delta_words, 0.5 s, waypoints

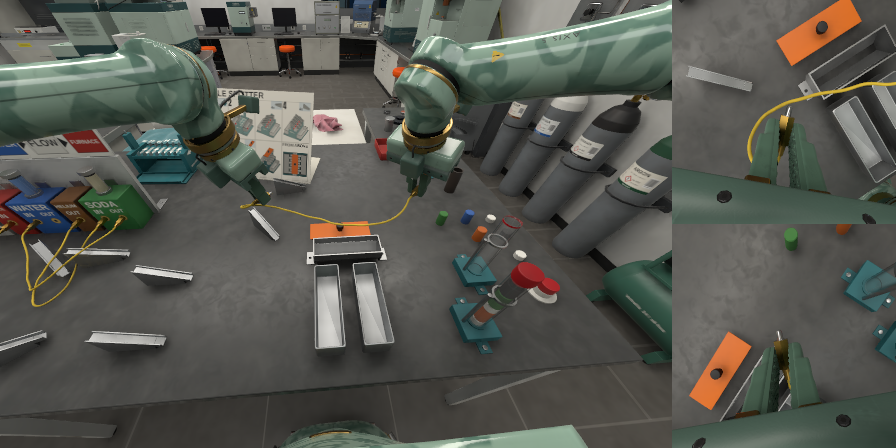R 165 273 371, 21 95 24, 76 -1 -65, 11. L -146 271 342, 20 95 23, 76 0 -66, 11. Base. Camera 493, 0 71 70, 100 0 0

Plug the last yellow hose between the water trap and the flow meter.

R right 3 down 12 ccw 40 close 11 L left 10 down 12 ccw 41 close 11
